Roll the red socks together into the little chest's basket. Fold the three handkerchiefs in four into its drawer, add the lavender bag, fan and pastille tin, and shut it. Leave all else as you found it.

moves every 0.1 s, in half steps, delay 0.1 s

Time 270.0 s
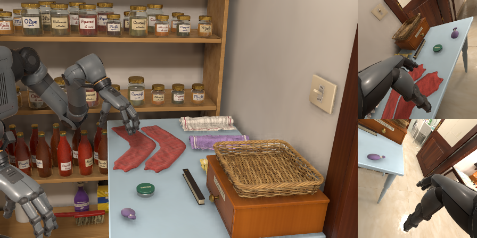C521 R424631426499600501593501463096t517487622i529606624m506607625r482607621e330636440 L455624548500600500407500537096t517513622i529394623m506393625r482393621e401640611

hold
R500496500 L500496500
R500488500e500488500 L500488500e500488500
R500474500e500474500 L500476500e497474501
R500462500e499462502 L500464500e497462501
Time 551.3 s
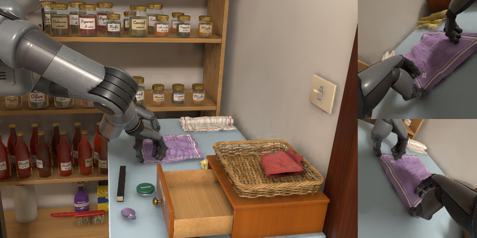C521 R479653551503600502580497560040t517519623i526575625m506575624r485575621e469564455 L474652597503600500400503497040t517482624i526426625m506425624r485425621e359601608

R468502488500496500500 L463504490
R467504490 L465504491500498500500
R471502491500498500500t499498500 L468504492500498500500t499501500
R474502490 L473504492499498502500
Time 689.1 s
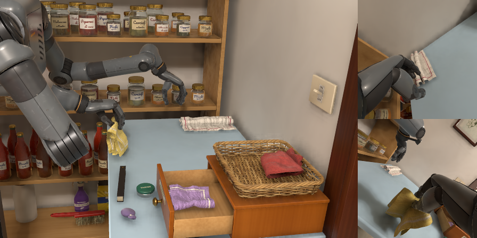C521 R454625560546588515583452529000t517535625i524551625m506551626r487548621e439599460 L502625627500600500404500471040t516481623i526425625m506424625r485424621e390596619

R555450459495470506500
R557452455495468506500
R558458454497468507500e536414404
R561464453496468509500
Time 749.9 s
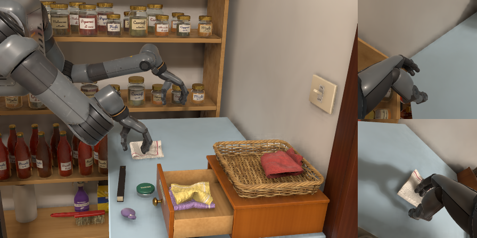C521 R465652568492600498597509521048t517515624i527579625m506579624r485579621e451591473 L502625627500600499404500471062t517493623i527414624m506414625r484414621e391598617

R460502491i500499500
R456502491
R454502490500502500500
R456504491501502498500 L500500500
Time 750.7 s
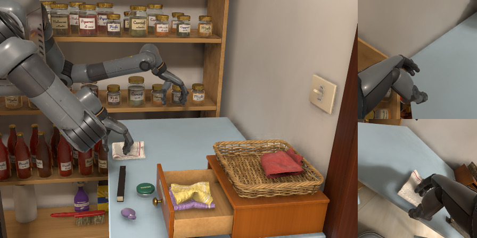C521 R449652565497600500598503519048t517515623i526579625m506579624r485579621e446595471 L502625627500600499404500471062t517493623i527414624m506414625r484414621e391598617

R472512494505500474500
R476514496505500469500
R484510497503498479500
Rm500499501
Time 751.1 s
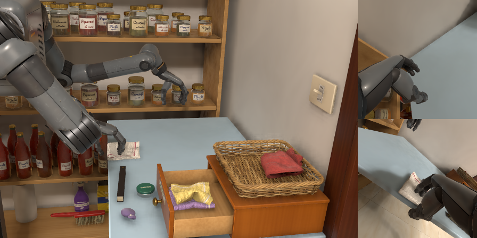C521 R444653564516599503597484519048t516515623i526579625m506579624r485579621e443597473 L502625627500600499404500471062t517493623i527414624m506414625r484414621e391598617

R500504500500500500500i500499501
hold
Ri500499500
R498506499501500498500
R488510497504500486500m500499500
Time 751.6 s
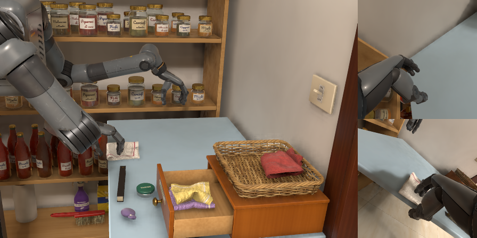C521 R444653564518598503596482519048t516515623i526579625m506579625r485579621e443597473 L502625627500600499404500471062t517493623i527414624m506414625r484414621e391598617

R480514496504500476500e489506515
R480514496506500472500e487506520
R482514496506500472500m500497500e479510517
R484512497505500474500m500496500e470516509
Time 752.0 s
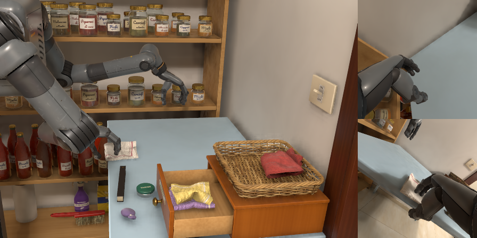C521 R441655563533594507592466518048t517515623i526578625m506581625r485579621e441598476 L502625627500600499404500471062t517493623i527414624m506414625r484414621e391598617

R487510499504498476500m500497499r500499500e463522503
R490510498506498476500t500501500m500497499e461522498
R490510498504500480500i500499500m500498499r500497500e462518496
R495506498504500486500t501505500i500497500m500498500r501494500e470514498
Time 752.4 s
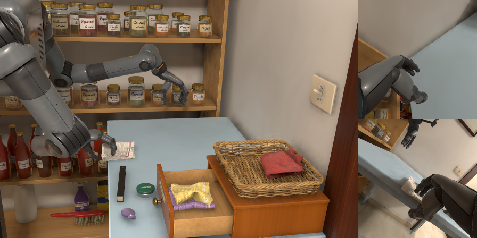C521 R439656563550586510584449517048t516515623i526579625m506579625r485579621e434602477 L502625627500600499404500471062t517493623i527414624m506414625r484414621e391598617

R498504499501500492500t500503500i500496500m500497500r500497500
R504500500i500498500m500499500r500496500e490506493
R504496500r500499500e489506491
R506494501t500503500i500495500m500495500r500498500e491506490
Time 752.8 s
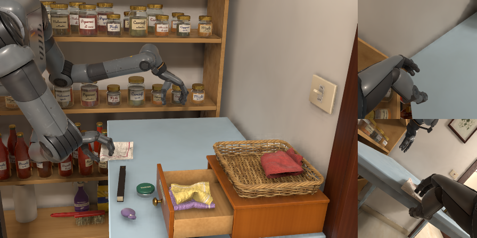C521 R439657563557582511580442516043t517518624i526577625m506578625r485574621e429604476 L502625627500600499404500471062t517493623i527414624m506414625r484414621e391598617

R508494501t500504500i499495500r500497500e493504490
R510496502t500504500i499495500m500495500e494504493
R512496503t500504500i499494500m500495500r500495500e496502494
R512496503t500504500m500495500
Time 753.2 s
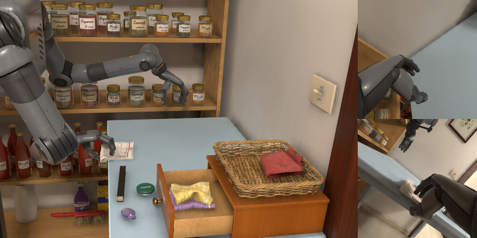C521 R440656563556582511580443516035t517521624i526572625m506573625r485571621e427605474 L502625627500600499404500471062t517493623i527414624m506414625r484414621e391598617

R510498502t500504500i499494500m500495500r500495500
R506496501t500504500m500495500
R504494500t500504500i500495500m500495500r500495500
R503492499t500504500m500495500
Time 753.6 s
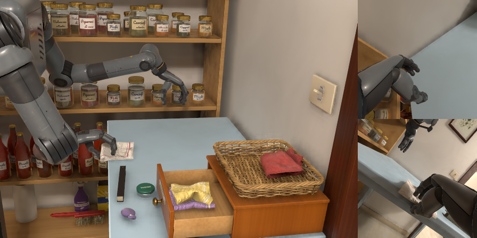C521 R442655563556582511580443516024t517525624i525566625m506567625r486566621e428605474 L502625627500600499404500471062t517493623i527414624m506414625r484414621e391598617

R500490500t500504500i500496500m500495500r500496500
R498490499t500505500m500496500r500497500
R498490499t500505500i500496500m500495500r500496500
R500492500t500505500
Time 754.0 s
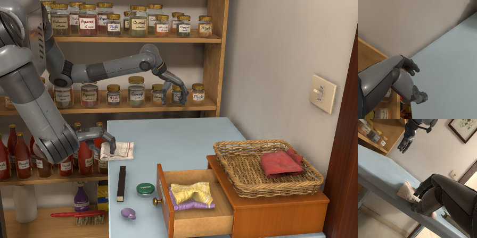C521 R442653563556582511580443516015t517530624i525561625m506561625r486561621e428605473 L502625627500600499404500471062t517493623i527414624m506414625r484414621e391598617

R502492501t500505500i499494500m500495500r500495500e494504495
R502494501t500505500i499494500m500495500r500495500
R500496500t500505500i499493500m500495500r500495500
Rt500505500i499493499m500495500r500495500
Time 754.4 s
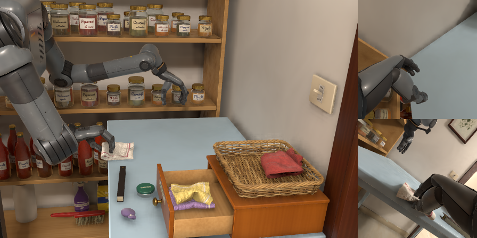C521 R443651563556582511580443516004t517536624i524556625m506556625r487556621e428605473 L502625627500600499404500471062t517493623i527414624m506414625r484414621e391598617

R500498500t500506500i499493499m500494500r500495500
Rt500507499m500494499r500495500
Rt501508498i499493498m500497499r500496500
Rt501515495i499490496m500495497r500497500
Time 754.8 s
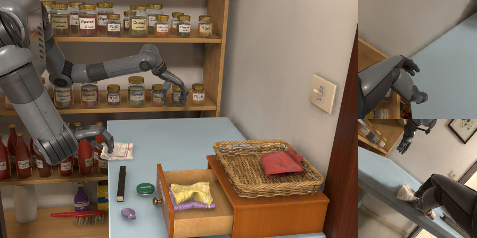C521 R443651563556582511580443516000t516536625i524552625m506552626r487550621e428605472 L502625627500600499404500471062t517493623i527414624m506414625r484414621e391598617

Rt502520493i499488495m500494496
hold
hold
Rm500493497
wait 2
R504486500
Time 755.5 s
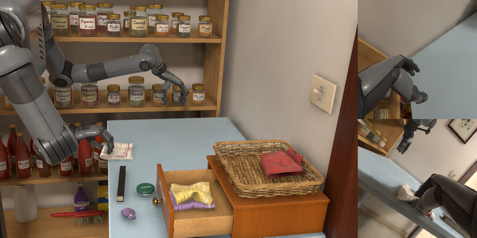C521 R443651563556582511580443516000t516537625i524553626m506553626r487548621e428605472 L502625627500600499404500471062t517493623i527414624m506414625r484414621e391598617

R506470501499498502500
R512458499498498504500
R514450498498498505500
R519442497499496506500
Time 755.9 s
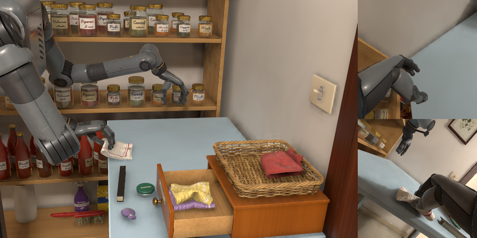C521 R444646563555583511581444517000t516537625i524553626m506552626r487548621e430605471 L502625627500600499404500471062t517493623i527414624m506414625r484414621e391598617

R521440498499494506500e531486485
R523442497499494508500e533484486
R527446494497494507500e530484483
R531448490498488505500e535478470
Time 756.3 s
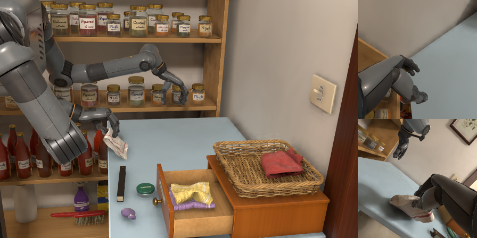C521 R448633563550586513583449521000t516537625i524553626m506552626r487548621e436602467 L502625627500600499404500471062t517493623i527414624m506414625r484414621e391598617

R537448481498482505500
R545448472498478505500
R551446464496474505500
R556448457495470506500
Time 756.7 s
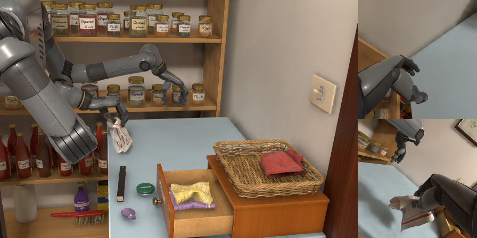C521 R456622559544588517582453532000t516537625i524553626m506552626r487548621e444596458 L502625627500600499404500471062t517493623i527414624m506414625r484414621e391598617

R558452454497468507500e544420401
R559458452497468507500
R559464452496468509500
R559472452497468507500
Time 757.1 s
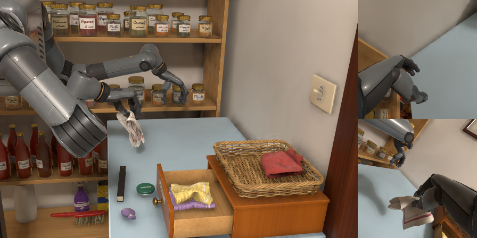C521 R468612550534591523574459552000t516537625i524553626m506552626r487548621e453580437 L502625627500600499404500471062t517493623i527414624m506414625r484414621e391598617

R558480449498466505500
R557486446497466503500
R561488442497464501500
R563488438499464502500
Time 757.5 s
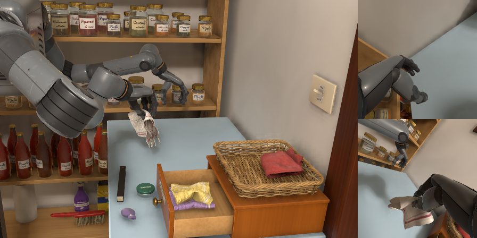C521 R480608539524593528560463571000t516537625i524553625m506552626r487548621e452560419 L502625627500600499404500471062t517493623i527414624m506414625r484414621e391598617

R563490436499462502500
R563492436499462502500
R561490437500464500500
R558490438500464500500
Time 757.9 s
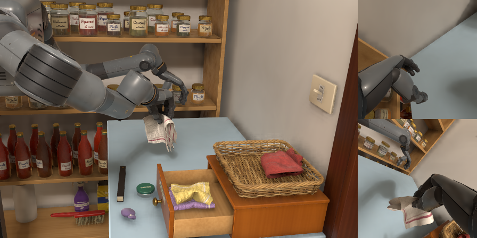C521 R493606526515594532539465585000t516537625i524553625m506553626r487548621e448541410 L502625627500600499404500471062t517493623i527414624m506414625r484414621e391598617

R553492440499466502500e520422524
R547494444497468501500
R536502448497470503500
R533506451499470502500
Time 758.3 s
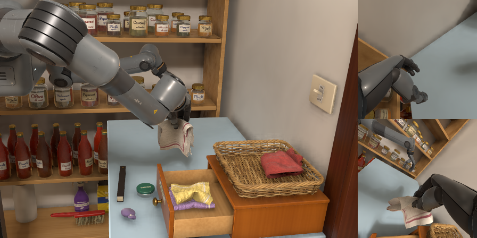C521 R504605513507594534516465592000t516537625i524553625m506553626r487548621e451525414 L502625627500600499404500471062t517493623i527414624m506414625r484414621e391598617

R530510452502472501500
R529514454502472501500
R528520456502474501500
R524522460502476501500
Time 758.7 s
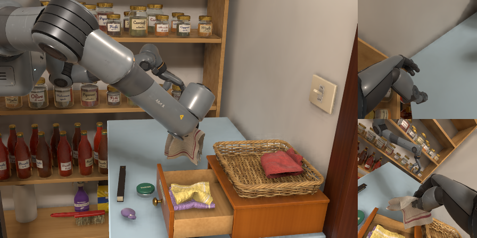C521 R511606502499593536497464593000t516537625i524553625m506553626r487548621e456525418 L502625627500600499404500471062t517493623i527414624m506414625r484414621e391598617

R520520465502478501500
R517518472502482501500
R512514479500488500500
R505510489500494500500
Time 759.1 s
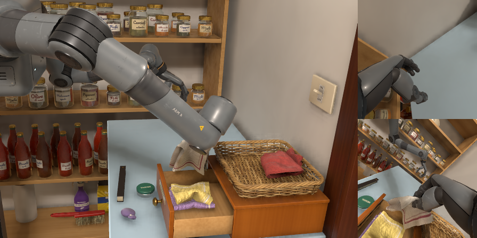C521 R515610495493593537483463591000t516537625i524552625m506553626r487548621e460530423 L502625627500600499404500471062t517493623i527414624m506414625r484414621e391598617

R502502496
hold
hold
hold
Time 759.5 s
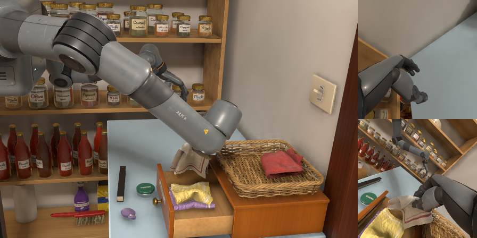C521 R517612493492593537479462590000t516537625i524552625m506553626r487548621e461532424 L502625627500600499404500471062t517493623i527414624m506414625r484414621e391598617

hold
hold
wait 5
R498512504500498500500
R499524508
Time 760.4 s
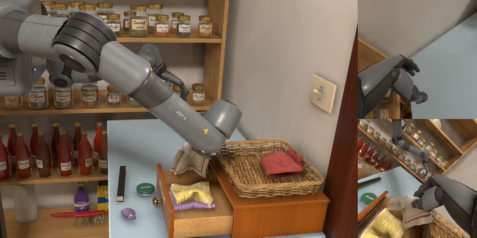C521 R517612493492593537479462590000t516537625i524552625m506553626r487548621e461532424 L502625627500600499404500471062t517493623i527414624m506414625r484414621e391598617

R499534508502500501500
R500536504
R499536502502500501500
R499532497502500501500
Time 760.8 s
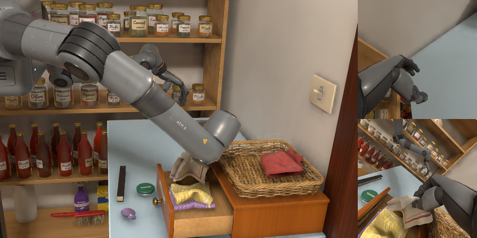C521 R516619495491592538479461590000t516537625i524552625m506553626r487548621e463536426 L502625627500600499404500471062t517493623i527414624m506414625r484414621e391598617

R501528494503500499500
R502526490503500499500
R501526487502500501500
R501528487502500501500
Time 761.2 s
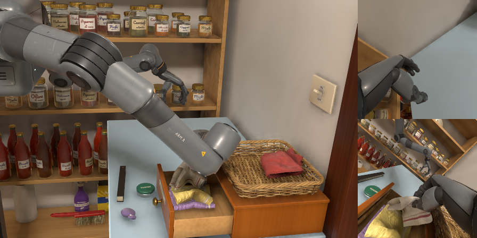C521 R516626493491591539479460589000t516537625i524552625m506553626r487548621e463541427 L502625627500600499404500471062t517493623i527414624m506414625r484414621e391598617

R504528486502500501500
R505528485502500501500
R503528484e502520510
R503526484e502516510
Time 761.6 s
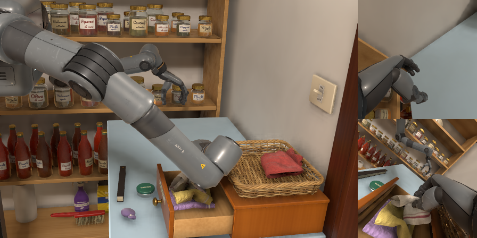C521 R517632490490591541479458588000t516537625i524552625m506553626r487548621e464546429 L502625627500600499404500471062t517493623i527414624m506414625r484414621e391598617

R503526484e500520509
R504526482e500522509
R503524484e500520509
R503520484
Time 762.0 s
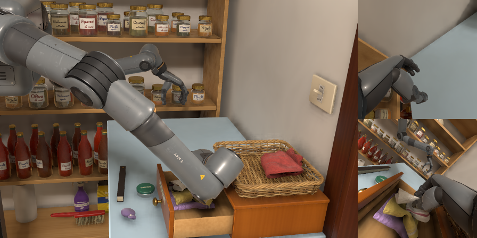C521 R518637486490591541479458588000t516537625i524552625m506553626r487548621e464551431 L502625627500600499404500471062t517493623i527414624m506414625r484414621e391598617

R503514488
R501508494
hold
hold
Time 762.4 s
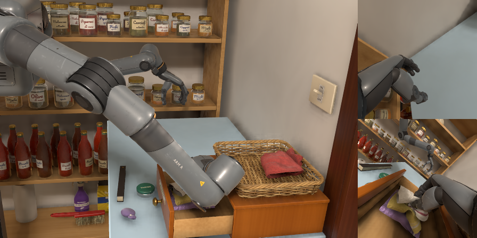C521 R518640484490591541479458588000t516537625i524552625m506553626r487548621e464554433 L502625627500600499404500471062t517493623i527414624m506414625r484414621e391598617

hold
R499488502502500501500
R499474506
R498462510
R496456514
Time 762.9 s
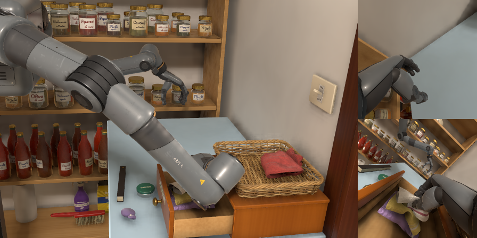C521 R518638485490590541479457588000t516537625i524552625m506553626r487548621e464552431 L502625627500600499404500471062t517493623i527414624m506414625r484414621e391598617

R496454514503500499500
R497454516
R496456518504500502500
R496458520505500502500
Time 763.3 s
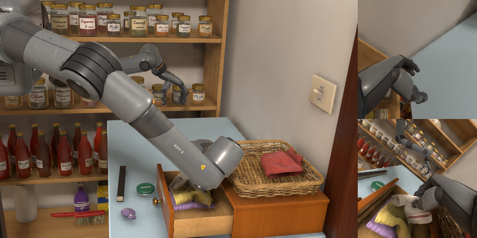C521 R517628488490590542479457588000t516537625i524552625m506553626r487548621e463545428 L502625627500600499404500471062t517493623i527414624m506414625r484414621e391598617

R495460522505500502500
R495460526506500501500
R494464524506500501500e501476498
R495468522505500502500e502480501
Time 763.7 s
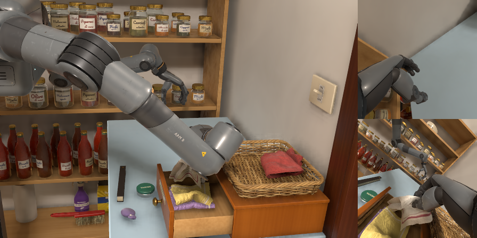C521 R517619493489588546480453586000t516537625i524552625m506553626r487548621e462540426 L502625627500600499404500471062t517493623i527414624m506414625r484414621e391598617

R497478516505500502500
R498490510
R498496504
hold
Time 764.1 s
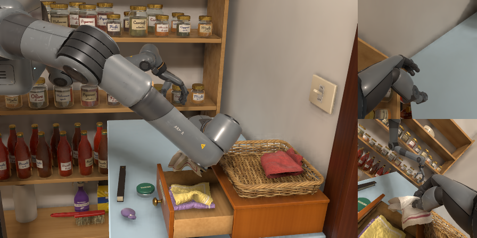C521 R516614497488587549480450584000t516537625i524552625m506553626r487548621e463537426 L502625627500600499404500471062t517493623i527414624m506414625r484414621e391597616

hold
hold
hold
hold
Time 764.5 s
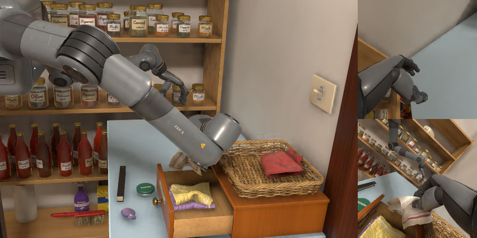C521 R516614497488587549480450584000t516537625i524552625m506553626r487548621e462537426 L502625627500600499404500471062t517493623i527414624m506414625r484414621e391597616

hold
hold
hold
hold
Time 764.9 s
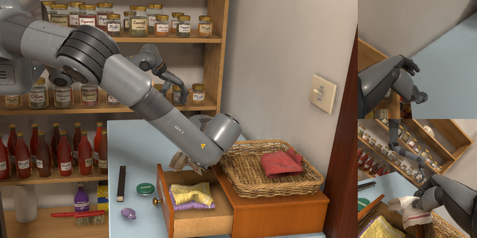C521 R516614497488587549480450584000t516537625i524552625m506553626r487548621e462537426 L502625627500600499404500471062t517493623i527414624m506414625r484414621e391597616

hold
hold
hold
R496500514502500501500
R494500528506500501500
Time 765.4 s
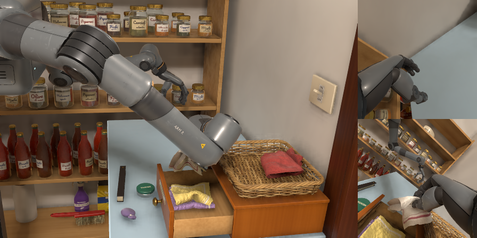C521 R516614497488587549480450584000t516537625i524552625m506553626r487548621e462537426 L502625627500600499404500471062t517493623i527414624m506414625r484414621e391597616

R493502536508500501500
R493502534508500501500
R496504524506500501500
R498508510506500501500
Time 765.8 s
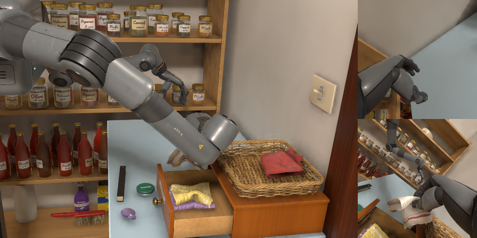C521 R514614504487584553481446582000t516537625i524552625m506553626r487548621e463540427 L502625627500600499404500471062t517493623i527414624m506414625r484414621e391597616

R500516500
R501524494502500501500
R502528490502500501500
R503528488
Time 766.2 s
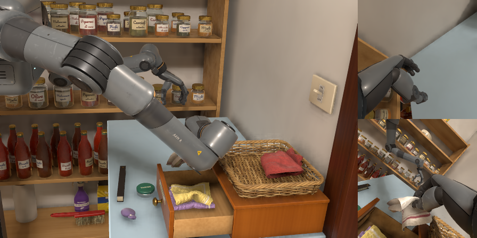C521 R514618505487582555481443580000t516537625i524552625m506553626r487548621e464543428 L502625627500600499404500471062t517493623i527414624m506414625r484414621e391597616

R502524486
R504520482
R503518477
R503516477
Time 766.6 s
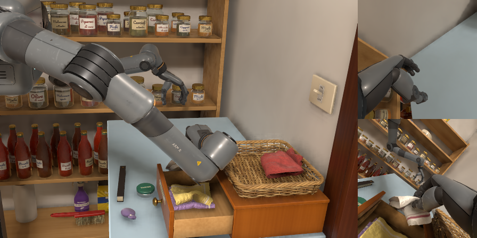C521 R515623501487582556481442580000t516537625i524552625m506553626r487548621e464547430 L502625627500600499404500471062t517493623i527414624m506414625r484414621e391597616

R504514476498500499500
R505512474496500498500
R505510474496500500500
R506512472494500499500
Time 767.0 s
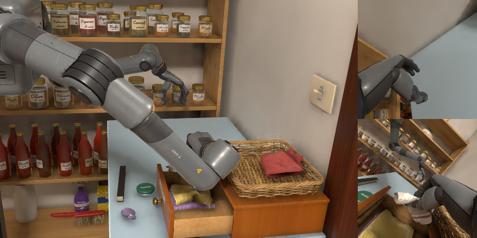C521 R516626496487582555481443580000t516537625i524552625m506553626r487548621e464549430 L502625627500600499404500471062t517493623i527414624m506414625r484414621e391597616

R505516474494500499500
R505518474495500498500
R504520476493500497500
R503520477492500499500
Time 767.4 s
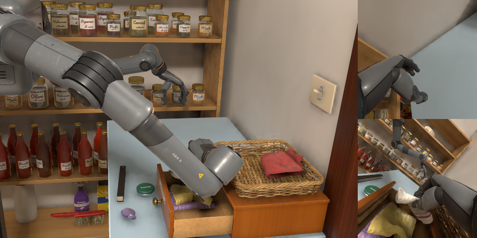C521 R517629490488585552481447583000t516537625i524552625m506553626r487548621e463551430 L502625627500600499404500471062t517493623i527414624m506414625r484414621e391597616

R504522480492500499500
R504526482492500499500
R504528480490500498500
R504526482490500498500
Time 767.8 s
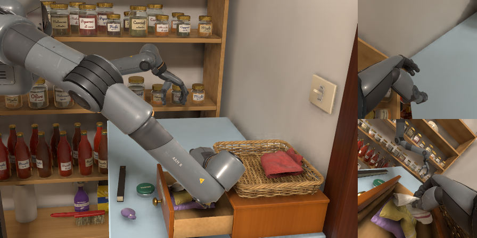C521 R518635486489588547480452585000t516537625i524552625m506553626r487548621e463553431 L502625627500600499404500471062t517493623i527414624m506414625r484414621e391597616

R504522486493500497500e504504506
R502518490495500498500e504504506
R501510494e503502503
hold
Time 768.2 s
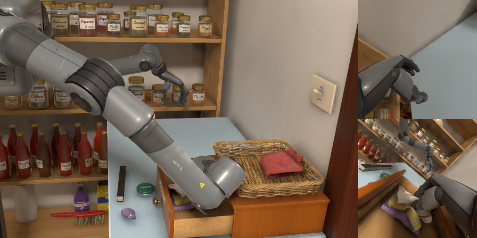C521 R519640482490590542479457588000t516537625i524552625m506553626r487548621e464554432 L502625627500600499404500471062t517493623i527414624m506414625r484414621e391598617

R500500500
hold
hold
R499498502492500499500t502514496i499492497m500496497r500502500
R499498502482500496500t502508498i500497499m500498498r500504500
